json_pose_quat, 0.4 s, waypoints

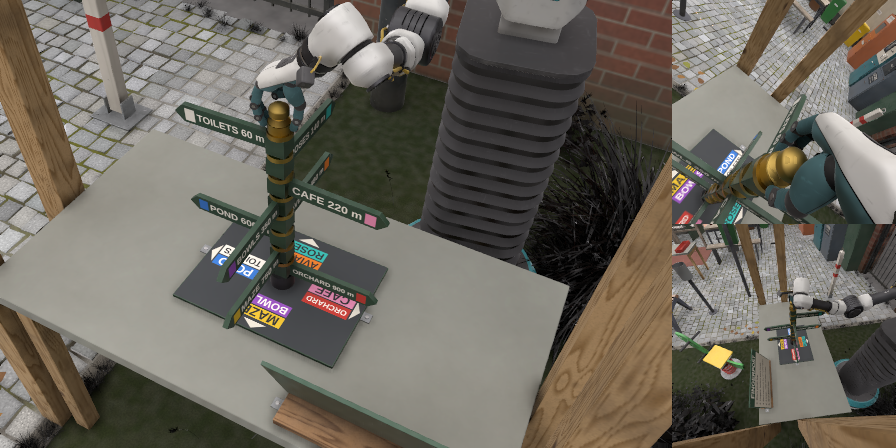R 597 -413 462, 0 0 -100, -9 -100 0, 38, tips 14 19 124, 24 73 125, 5 72 125, -10 43 55, -22 42 51. Base. Camera 1460 -90 1187, -66 -16 -73, -28 96 4
{"arm": {"position": [0.597, -0.413, 0.462], "rotation": [0.001, -0.999, 0.044, -0.002], "gripper": 0.038, "thumb": [0.014, 0.019, 0.124], "index": [0.024, 0.073, 0.125], "middle": [0.005, 0.072, 0.125], "ring": [-0.010, 0.043, 0.055], "little": [-0.022, 0.042, 0.051]}, "base": [0.000, 0.000, 0.000]}

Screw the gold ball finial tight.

{"arm": {"position": [0.597, -0.412, 0.461], "rotation": [0.002, -0.942, -0.336, 0.000], "gripper": 0.046, "thumb": [0.014, 0.017, 0.124], "index": [0.024, 0.077, 0.125], "middle": [0.005, 0.077, 0.125], "ring": [-0.010, 0.042, 0.059], "little": [-0.022, 0.041, 0.054]}, "base": [0.000, 0.000, -0.001]}
